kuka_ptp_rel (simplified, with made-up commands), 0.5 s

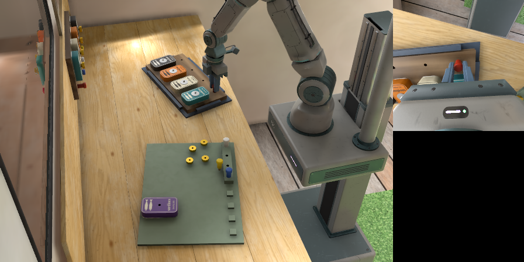R joints 35 24 -15 124 13 33 -76, 340 -299 50, 0 1 -100, -29 96 1, 20. Torso joints 489. Base. Camera 767 1180 1174, -17 -73 -66, -97 24 -1

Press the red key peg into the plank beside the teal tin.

PTP_REL {A1 0.09, A2 0.30, A3 0.14, A4 -0.09, A5 0.07, A6 -0.16, A7 -0.01}
GRIP(10.9)
